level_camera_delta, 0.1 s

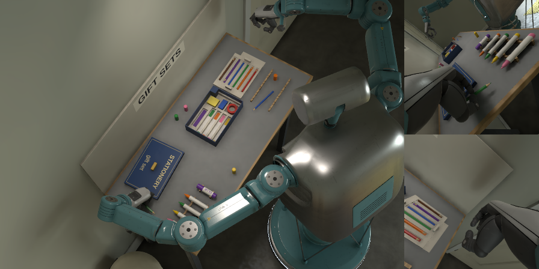R 120 1646 1170, -5 100 -7, -82 0 58, 5, tips 18 32 106, 18 61 108, 7 43 74. L -324 1774 522, 0 100 -1, -65 -1 -76, 0, tips 18 -37 106, 19 -53 108, 7 -44 68. Base. Camera 1799, -6 91 41, 100 7 0

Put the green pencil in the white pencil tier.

R500500500500500500499t500500500i500500500m500500500 L521481532500488500500t501496498i501503498m500500498 B500500500
